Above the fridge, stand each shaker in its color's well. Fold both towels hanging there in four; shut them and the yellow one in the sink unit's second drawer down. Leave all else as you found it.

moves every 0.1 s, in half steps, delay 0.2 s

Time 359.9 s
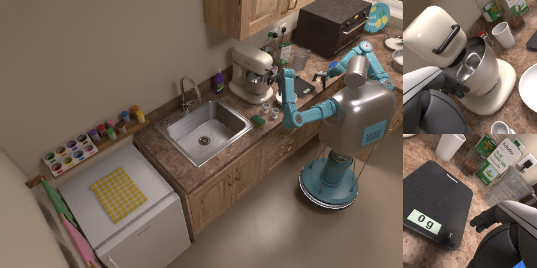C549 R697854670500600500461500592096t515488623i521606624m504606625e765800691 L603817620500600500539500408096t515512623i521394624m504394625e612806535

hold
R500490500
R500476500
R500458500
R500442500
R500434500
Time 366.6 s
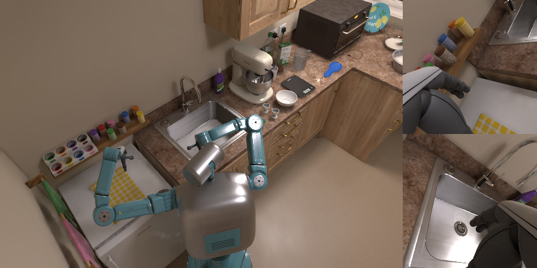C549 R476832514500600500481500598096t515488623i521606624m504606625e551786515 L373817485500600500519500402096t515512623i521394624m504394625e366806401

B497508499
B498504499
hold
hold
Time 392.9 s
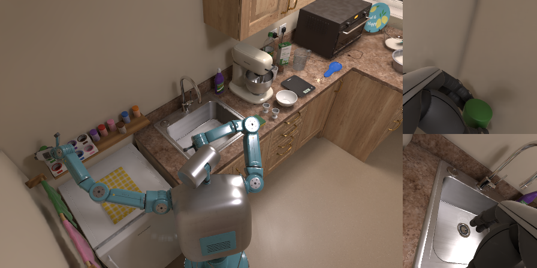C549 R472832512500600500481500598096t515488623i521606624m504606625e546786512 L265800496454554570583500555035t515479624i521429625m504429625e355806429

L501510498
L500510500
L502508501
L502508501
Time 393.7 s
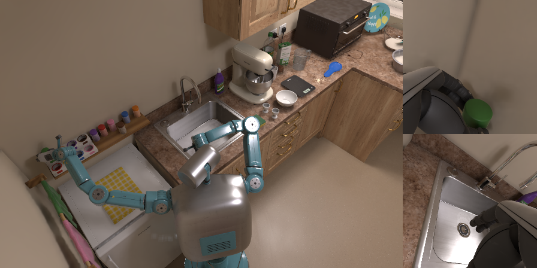C549 R472832512500600500481500598096t515488623i521606624m504606625e546786512 L265804496454554570583500555035t515479624i521429625m504429625e354809427

L500508500
L500512500
L500500500
L498498499t500487498i501508499m499505499
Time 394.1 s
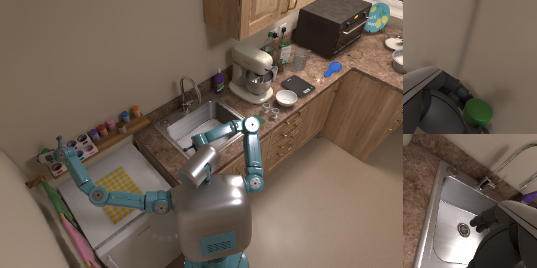C549 R472832512500600500481500598096t515488623i521606624m504606625e546786512 L265806496454554570583500555035t516479624i521429625m504429625e354810427

hold
hold
hold
hold
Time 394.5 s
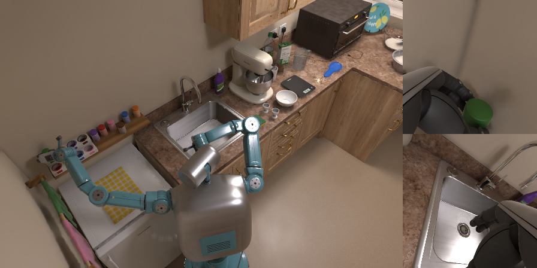C549 R472832512500600500481500598096t515488623i521606624m504606625e546786512 L265806496454554570583500555035t516479624i522429625m504429625e354810427

Lt500490498i499505499m500503499
Lt500497500i500501500m500501500
Lt500501500i500499500m500499500
Lt500501500i500499500m500499500
Lt500502500i500498500m500498500
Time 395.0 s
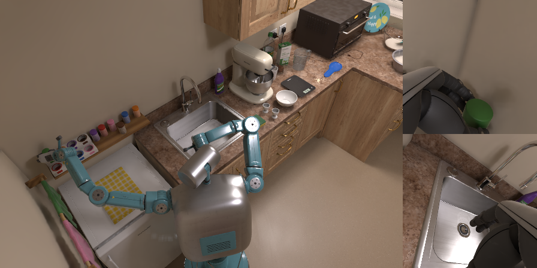C549 R472832512500600500481500598096t515488623i521606624m504606625e546786512 L265806496454554570583500555037t516480625i522429626m503428625e354810427

Lt500502500i500498500m500497500
Lt500506500i500494500m500494500
Li500493500m500493500
Li499494500
Lm501497500
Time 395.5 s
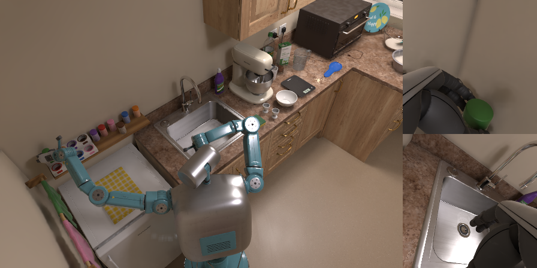C549 R472832512500600500481500598096t515488623i521606624m504606625e546786512 L265806496454554570583500555044t516484625i522425626m503424626e354810427

hold
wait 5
L502500501
hold
hold
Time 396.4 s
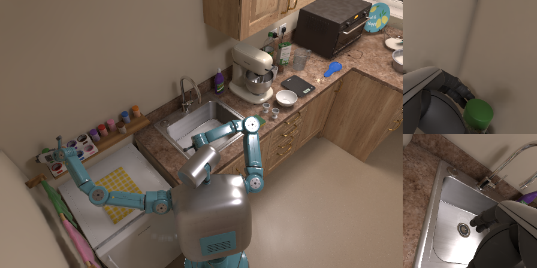C549 R472832512500600500481500598096t515488623i521606624m504606625e546786512 L265806496454554570583500555053t515487625i521419626m504419626e354810427

hold
L507490490
L515476476
L529460466
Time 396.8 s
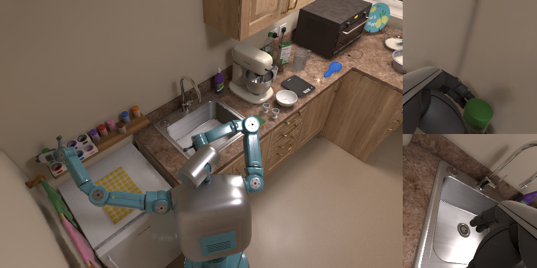C549 R472832512500600500481500598096t515488623i521606624m504606625e546786512 L266806496454554570583500555053t515487625i521419626m504419626e354810427

L541454467
L558464487
L571478512498502499500t500501500i500499500m500499500
L576494533498506499500
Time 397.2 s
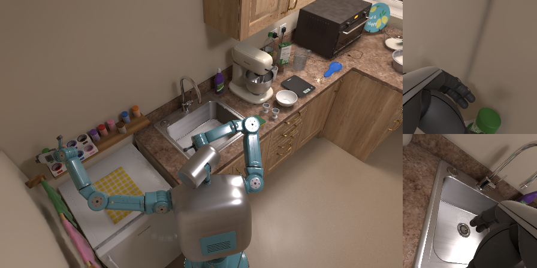C549 R472832512500600500481500598096t515488623i521606624m504606625e546786512 L273797490454554570583500555053t516487625i521419626m504419626e354812422

L576504542500510500500i500499500
L576510544500510500500
L576510544500510500500
L576508544498512499500
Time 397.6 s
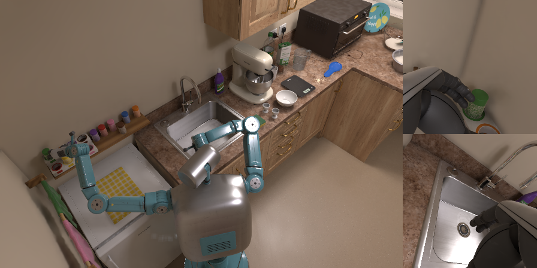C549 R472832512500600500481500598096t515488623i521606624m504606625e546786512 L289796496457554572586500551055t515488625i521418626m504418626e353814420

L576508544498512499500
L576510544500510500500
L576510544500510500500
L574508543500512500500
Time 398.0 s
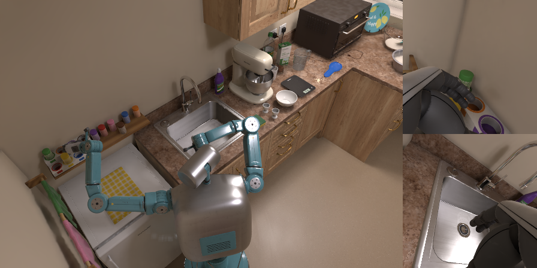C549 R472832512500600500481500598096t515488623i521606624m504606625e546786512 L306798506462554575589500545055t515488625i521418626m504418626e354814421

L574508543498512499500
L576508544499510497500
L576508544501510498500e506474523
L576508544500512500500
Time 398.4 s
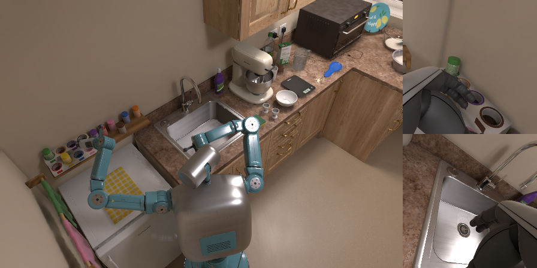C549 R472832512500600500481500598096t515488623i521606624m504606625e546786512 L322800515468555577593501538055t515488625i521418626m504418626e354809423

L574508543500512500500
L574508543500510500500
L576508544500510500500
L575510546500512500500
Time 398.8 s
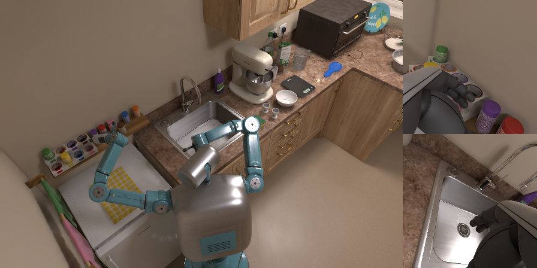C549 R472832512500600500481500598096t515488623i521606624m504606625e546786512 L339802524474554580595500531055t515488625i521418626m504418626e356803428

L568512546500510500500
L555518547498506499500
L542524546
L527522536
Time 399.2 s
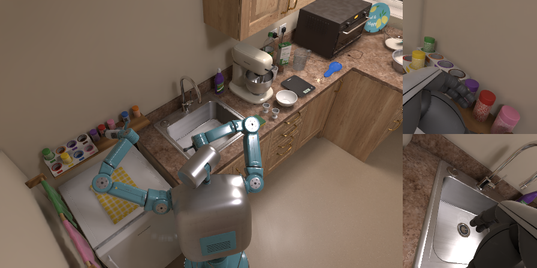C549 R472832512500600500481500598096t515488623i521606624m504606625e546786512 L354804534479554581597501524055t515488625i521418626m504418626e360795435

L514516526
L504514519
L497516519
L494518520
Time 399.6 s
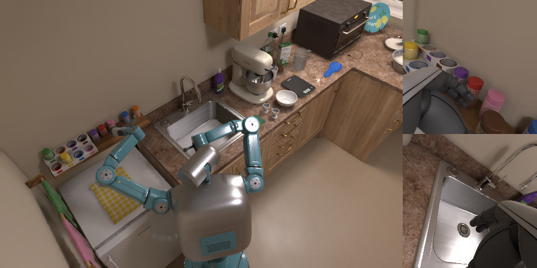C549 R472832512500600500481500598096t515488623i521606624m504606625e546786512 L360808541480555581597500524055t515488625i521418626m504418626e364791443

L493516522
L494516520
L496518521
L496516521
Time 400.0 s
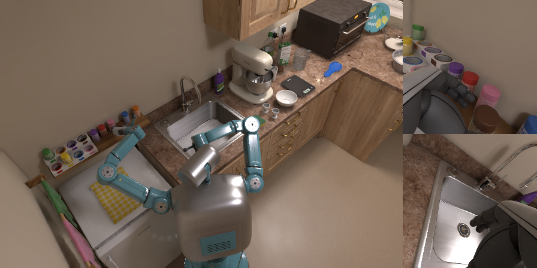C549 R472832512500600500481500598096t515488623i521606624m504606625e546786512 L359812546480555581597500524055t515488625i521418626m504418626e365791446

L494516520
L497510512
hold
hold
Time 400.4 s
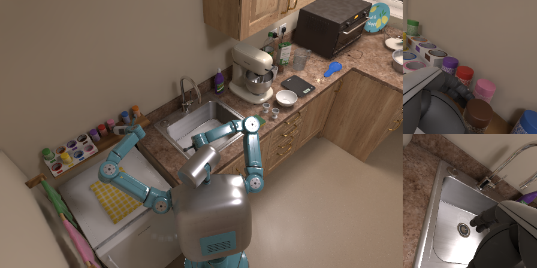C549 R472832512500600500481500598096t515488623i521606624m504606625e546786512 L358816550480555581597500524055t515488625i521418626m504418626e366792450

Lt500497500i500503500m500503500
Lt500495500i500505500m500505500
Li500505500m500505500
Lt500495500i500505500m500505500
Lt500496500i500506500m500505500
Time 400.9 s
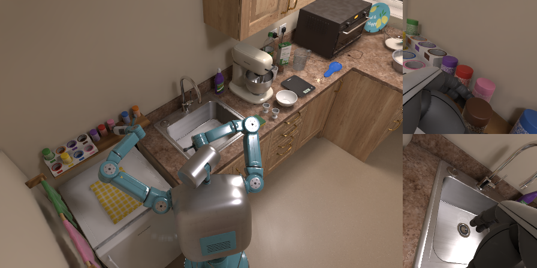C549 R472832512500600500481500598096t515488623i521606624m504606625e546786512 L358816550480555581597500524050t516486625i521421626m504421626e366792450

Lt499496500i500506500m500506500
Lt499495500i500506500m500506500
Lt500500499i500501500m500506500
Lt500496499i500503499m500501499
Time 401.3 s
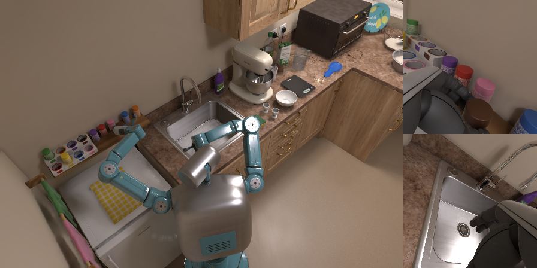C549 R472832512500600500481500598096t515488623i521606624m504606625e546786512 L358816550480555581597500524039t515481625i521427626m504427626e366792450

Lt501490498i500506498m500502498
Lt501485497i499508498m500502498
Lt501485497i499508498m500504499
hold
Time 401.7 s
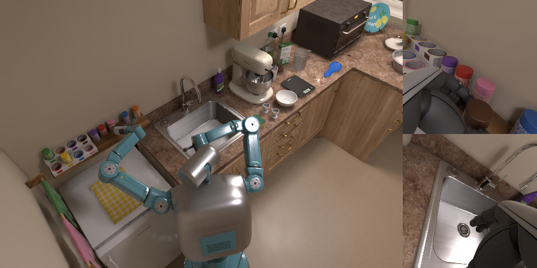C549 R472832512500600500481500598096t515488623i521606624m504606625e546786512 L358816550480555581597500524037t515481624i521430625m504429625e366792450

Lt501487498i500509498
hold
hold
L501482498
